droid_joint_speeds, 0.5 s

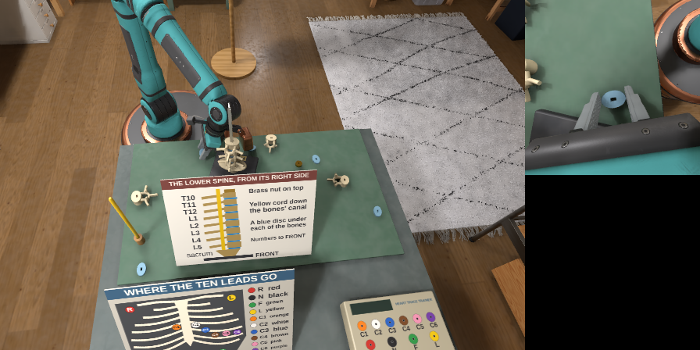R joints -80 -2 120 -23 77 -51, 223 456 37, 33 -29 -90, -65 -76 0, 40. Base. Camera 672 1024 989, -45 -29 -84, -60 80 4

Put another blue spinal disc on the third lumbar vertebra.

[-0.10, -0.12, -0.30, -0.12, 0.08, -0.82, 0.68, 0.000, 0.000, 0.000]
